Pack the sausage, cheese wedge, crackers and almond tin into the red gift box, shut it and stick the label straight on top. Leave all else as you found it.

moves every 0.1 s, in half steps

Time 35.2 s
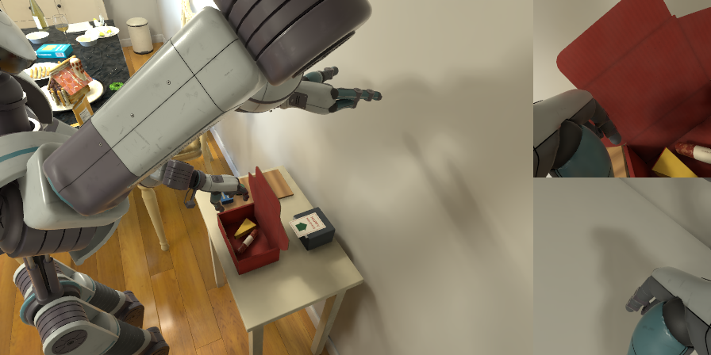C544 R552590422585503553553500415084t521486652i522625654m508555593e507525332 L477722449522596515411526463048t521489653i522395655m508446593e341695487

L478494546487466491500e468512483
L478496546487466491500e468510483
L477498547487466491500e471510482
L478498546487466491500
L478498546487466491500
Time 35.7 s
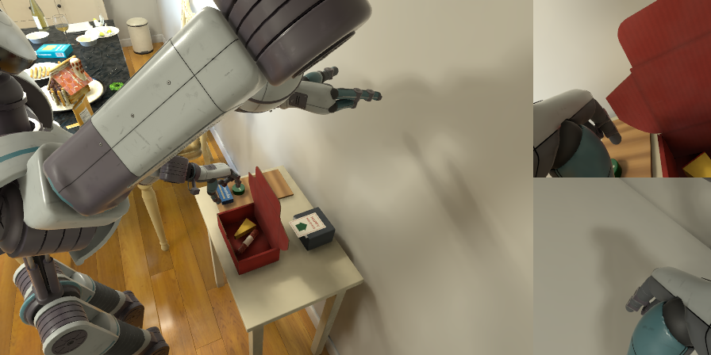C544 R552590422585503553553500415084t521486652i522625654m508555593e507525332 L471721461526596509430525434048t521489653i522395655m508446593e332698483

L481498545487466491500
L481500545486466493500
L482500544486466493500e490510483
L483500542487466491500
L484502540487466491500
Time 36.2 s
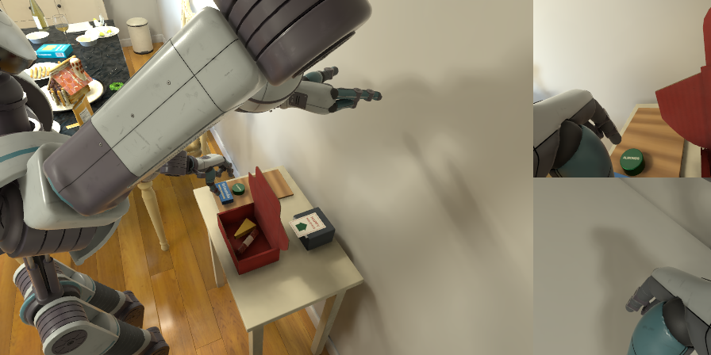C544 R552590422585503553553500415084t521486652i522625654m508555593e507525332 L467721472531595504453519414048t521489653i522395655m508446593e327701477

L484504538486466493500
L486502534487466494500
L489502534488466492500e507516476
L490504532487466491500e510516475
L491506530486466493500e512518472
